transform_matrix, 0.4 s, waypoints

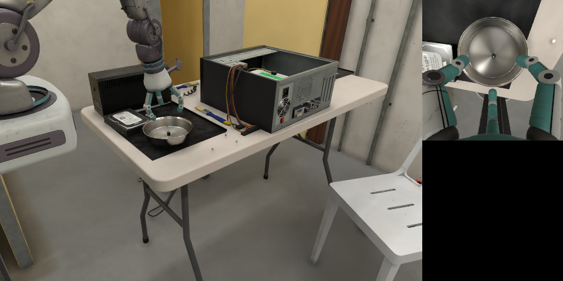R 432 126 106, 21 7 -98, -28 -95 -13, 74, tips 0 -44 123, 38 22 123, -38 22 123. Camera 13 -615 466, 55 68 -48, 78 -62 0
matrix: 0.935 -0.284 0.211 0.432 -0.304 -0.950 0.069 0.126 0.181 -0.129 -0.975 0.106; gripper: 0.074; thumb: 0.000 -0.044 0.123; index: 0.038 0.022 0.123; middle: -0.038 0.022 0.123

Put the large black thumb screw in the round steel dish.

matrix: 0.895 -0.254 0.367 0.415 -0.317 -0.941 0.122 0.121 0.314 -0.225 -0.922 0.153; gripper: 0.075; index: 0.038 0.021 0.123
